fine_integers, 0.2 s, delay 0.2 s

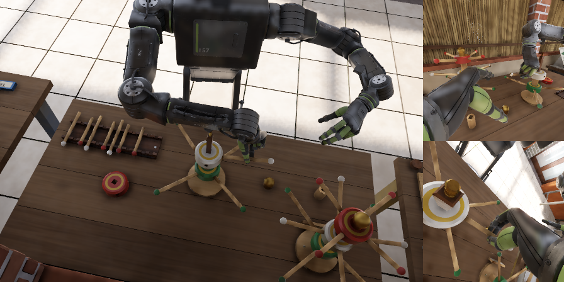R 422 104 216, 38 16 -91, -91 24 -34, 7, tips 14 35 124, 23 58 125, 5 57 125, -10 43 56, -22 41 51. L 336 339 263, 11 -72 -68, -90 22 -38, 96, tips 15 11 124, 24 -105 125, 6 -105 125, -9 -40 66, -22 -39 60. Base. Camera 893 -44 1073, -52 3 -85, -2 100 5
42162,10417,21594,-17121,21301,-1662,721,1444,3524,12436,2314,5765,12493,549,5724,12474,-1036,4309,5562,-2188,4143,5069,33638,33923,26260,14498,-21681,10321,9600,1499,1060,12353,2362,-10474,12463,625,-10490,12514,-948,-4029,6591,-2153,-3929,5954,0,0,0

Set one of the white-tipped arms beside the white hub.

42068,9877,21663,-17119,21305,-1663,0,1585,4799,12036,2220,5191,12284,552,5225,12276,-1060,4341,5540,-2145,4139,5067,33633,33922,26265,14502,-21693,10316,9600,1491,1068,12380,2294,-10475,12466,625,-10536,12517,-948,-4028,6597,-2124,-3867,5881,5,2,0
